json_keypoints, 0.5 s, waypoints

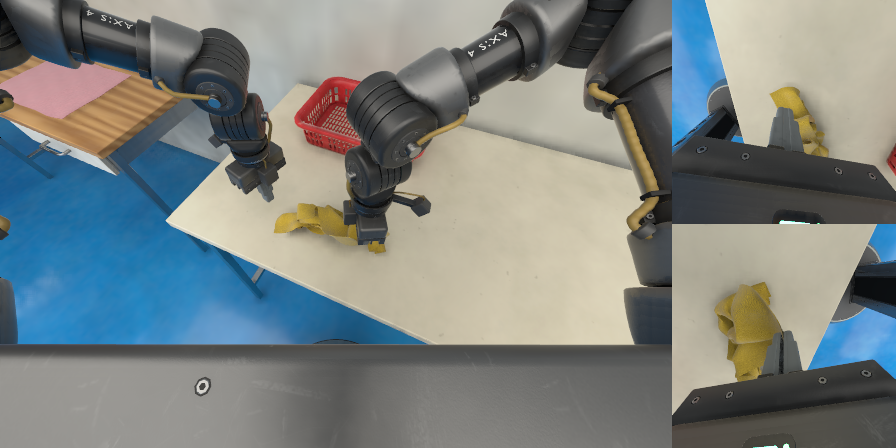R 380 -58 922, 0 0 -100, -100 -6 0, 2. L 493 161 922, 0 0 -100, 77 -64 0, 0. Base. Head 0 58. Camera 119 0 1394, 53 0 -85, 0 -100 0
{"right": {"points": [380.7, -58.1, 1042.2, 391.6, -57.4, 922.2, 369.2, -58.6, 922.2]}, "left": {"points": [492.6, 160.7, 1042.3, 500.7, 154.3, 922.3, 485.4, 167.1, 922.3]}, "base": [0.0, 0.0, 0.000], "head": [0.001, 1.012]}

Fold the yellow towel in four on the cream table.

{"right": {"points": [380.4, -58.1, 1042.0, 391.0, -57.3, 922.0, 369.2, -58.5, 922.1]}, "left": {"points": [484.8, 158.2, 1020.5, 507.0, 139.9, 900.9, 465.5, 174.5, 900.1]}, "base": [0.0, 0.0, -0.001]}
